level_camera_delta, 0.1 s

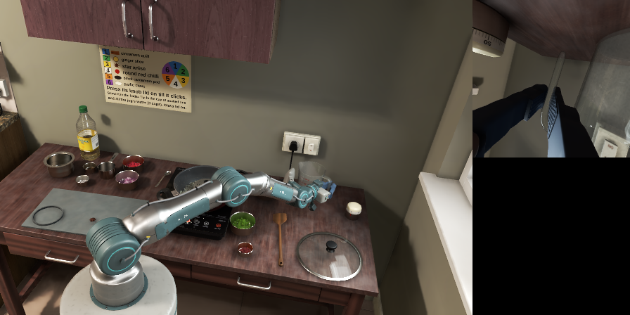R 469 1041 1432, 71 21 67, -68 -3 73, 8. Base. Camera 1142, 3 54 84, 100 -5 0

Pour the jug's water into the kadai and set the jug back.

R500502500500500500528 B500500500
